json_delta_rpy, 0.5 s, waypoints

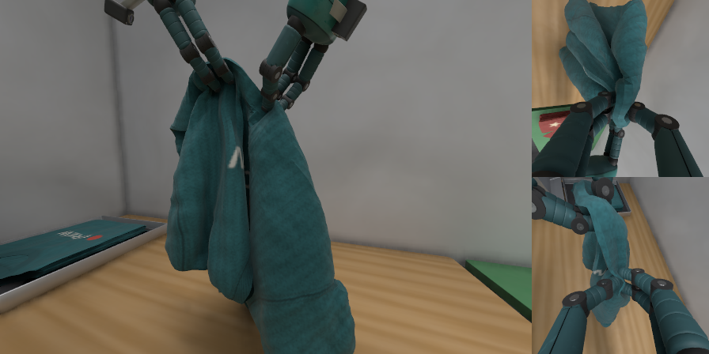R 485 -23 390, 49 44 -75, 81 -55 21, 0, tips 0 -7 145, 12 5 146, -12 5 146. L 498 55 429, 39 -46 -79, 90 0 44, 0, tips 0 9 145, 12 -3 147, -12 -3 147. Base. Head -2 6. Camera 200 -3 309, 99 -4 -10, -4 -100 0

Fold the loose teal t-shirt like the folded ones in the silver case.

{"right": {"position": {"x": -0.8, "y": 7.2, "z": -7.9}, "rotation": {"roll": 0.8, "pitch": -1.4, "yaw": 3.1}, "thumb": {"thumb_x": 0.0, "thumb_y": 28.0, "thumb_z": -18.1}, "index": {"index_x": 0.0, "index_y": -23.6, "index_z": -13.9}, "middle": {"middle_x": 0.0, "middle_y": -23.4, "middle_z": -13.5}}, "left": {"position": {"x": 0.6, "y": -0.4, "z": 11.3}, "rotation": {"roll": 5.5, "pitch": -2.3, "yaw": -6.1}, "thumb": {"thumb_x": 0.0, "thumb_y": -30.9, "thumb_z": -19.9}, "index": {"index_x": 0.0, "index_y": 25.7, "index_z": -15.3}, "middle": {"middle_x": 0.0, "middle_y": 25.3, "middle_z": -15.4}}, "base": {"forward": 0.0, "left": 0.1, "turn_left": 0.0}}
